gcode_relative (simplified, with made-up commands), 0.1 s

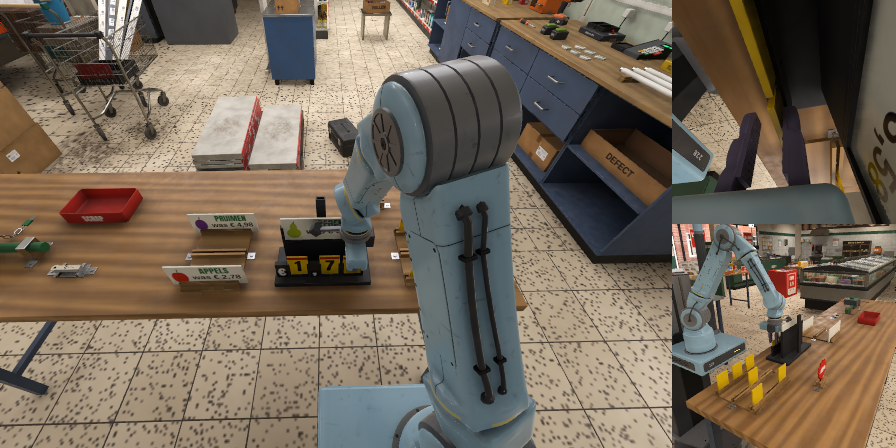R 446 130 946, 0 0 -100, 100 0 0, 22. Camera 20 183 1520, 69 -2 -73, -2 -100 0

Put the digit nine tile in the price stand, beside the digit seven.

G91 G1 X2.0 Y0.0 Z14.0
